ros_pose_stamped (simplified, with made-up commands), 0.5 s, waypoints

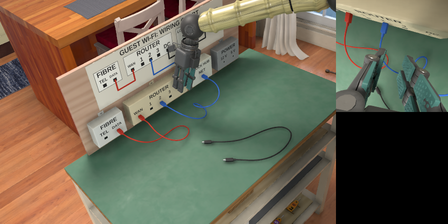R 882 168 165, 1 28 -96, 25 -93 -27, 32. Camera -138 584 970, 73 -24 -64, -42 -90 -13
pose: {position: {x: 0.8817, y: 0.1683, z: 0.1655}, orientation: {x: -0.982, y: -0.123, z: -0.024, w: 0.141}}
gripper: {position: 0.0319}

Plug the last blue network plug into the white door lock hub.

pose: {position: {x: 0.8980, y: 0.2318, z: 0.1173}, orientation: {x: -0.990, y: -0.138, z: -0.027, w: 0.006}}
